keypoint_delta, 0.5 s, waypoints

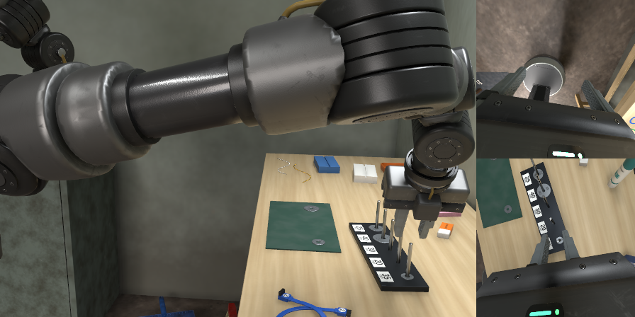R 280 307 726, 7 86 50, 99 0 -14, 27. L -353 255 931, 0 100 0, 97 0 -22, 110. Camera 399, 0 26 97, 100 -1 0

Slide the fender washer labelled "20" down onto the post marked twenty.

R500568497500499499500499500 L500500501
